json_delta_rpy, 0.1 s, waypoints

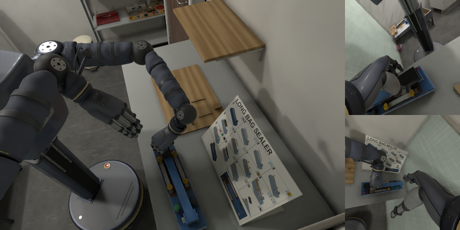R 440 29 439, 0 0 -100, 100 0 0, 96, tips 15 -12 123, 21 106 124, 4 106 125, -13 107 122, -28 104 102. L 506 125 146, 0 0 -100, 80 61 0, 30, tips 15 -15 125, 15 -78 125, 6 -43 74, -10 -40 66, -22 -39 60. Camera 728 -245 931, -24 55 -80, 95 30 -8

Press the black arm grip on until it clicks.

{"right": {"position": {"x": -0.2, "y": -0.1, "z": 0.0}, "rotation": {"roll": 0.0, "pitch": 0.0, "yaw": 0.2}}, "left": {"position": {"x": 2.1, "y": 2.4, "z": -7.4}, "rotation": {"roll": 0.2, "pitch": -0.2, "yaw": 0.6}, "thumb": {"thumb_x": 0.1, "thumb_y": 0.3, "thumb_z": 0.0}, "index": {"index_x": 0.0, "index_y": -0.2, "index_z": 0.0}, "middle": {"middle_x": 0.0, "middle_y": 0.1, "middle_z": 0.0}, "ring": {"ring_x": 0.0, "ring_y": 0.0, "ring_z": 0.1}, "little": {"little_x": 0.2, "little_y": 0.0, "little_z": 0.1}}}
